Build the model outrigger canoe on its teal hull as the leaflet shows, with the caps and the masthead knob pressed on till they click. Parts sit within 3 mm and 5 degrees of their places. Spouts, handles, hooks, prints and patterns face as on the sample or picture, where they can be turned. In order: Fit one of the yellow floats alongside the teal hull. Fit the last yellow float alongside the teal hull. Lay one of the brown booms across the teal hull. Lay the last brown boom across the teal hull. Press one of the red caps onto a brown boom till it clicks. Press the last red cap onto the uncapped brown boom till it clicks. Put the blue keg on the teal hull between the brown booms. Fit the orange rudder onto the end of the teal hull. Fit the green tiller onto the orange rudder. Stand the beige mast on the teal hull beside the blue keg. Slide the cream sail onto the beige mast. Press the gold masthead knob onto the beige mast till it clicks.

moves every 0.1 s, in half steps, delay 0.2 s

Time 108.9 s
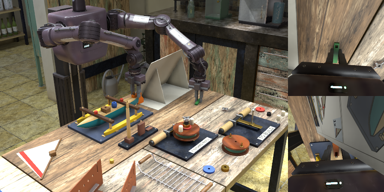C524 R484700689500600499576500435031e436597644 L572717704500600500589500455015e522616752

R495470496 L491468496
R490460492501502498500 L480460490
R482450478501506498500 L465448478
R471444463500508500500 L451442466
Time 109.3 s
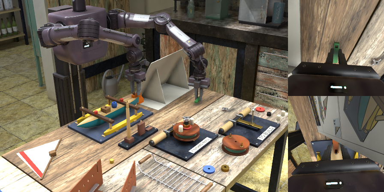C524 R484695689500600500576500435031e435595644 L571712703500600500589500455015e522613753

R457442445500512500500 L437442453500502500500
R449442432500516500500e430462452 L427444445e492468482
R447446420500520500500e420448462 L420442440
R446448416501524503500e418452467 L418440439
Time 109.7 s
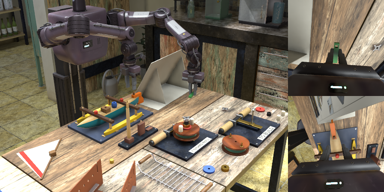C524 R476681677501600500570499428038e421586633 L558699693500600500589500454015e522604754

R456450413501530503500 L420442440500502500500e482466461
R469452407500540500500e427476477 L420444440e476462455
R482458399500550500500e440476488 L421444438e470458450
R493460395500558500500e456486492 L420444440e468460449
